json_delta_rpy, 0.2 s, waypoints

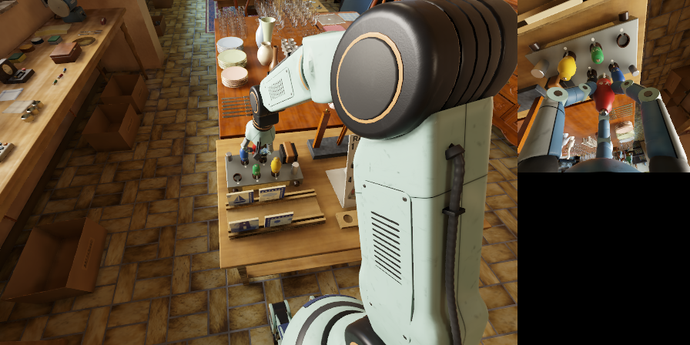R 542 137 226, 27 8 -96, 67 70 25, 26, tips 0 -20 147, 18 11 146, -18 11 146. Base. Camera 44 200 769, 58 -8 -81, -14 -99 0

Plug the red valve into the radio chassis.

{"arm": {"position": {"x": 16.1, "y": 52.5, "z": -18.5}, "rotation": {"roll": -3.1, "pitch": 11.0, "yaw": 10.2}, "grip": 0.08, "thumb": {"thumb_x": 0.0, "thumb_y": 17.9, "thumb_z": -8.9}, "index": {"index_x": -20.0, "index_y": -12.6, "index_z": -11.9}, "middle": {"middle_x": 20.1, "middle_y": -13.8, "middle_z": -12.0}}, "base": {"forward": 0.0, "left": -0.1, "turn_left": 0.0}}
